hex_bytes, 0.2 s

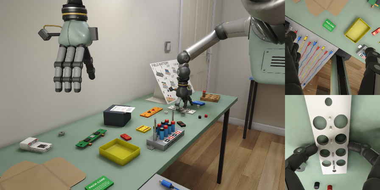R 239 421 1158, 0 100 1, 60 -1 80, 54, tips 0 -37 133, 23 101 130, 0 35 135, -23 101 130. L -165 103 523, 0 100 0, 13 0 99, 126, tips 0 76 145, 23 -74 147, 0 -74 147, -23 -74 147. Base. Camera 428, 0 27 96, 100 1 0

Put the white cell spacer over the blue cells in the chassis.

800800800800800800B6A8008427EC8007E78198007B07E08007E7819800800800800800800000800800800800800800800800800800800800800800800
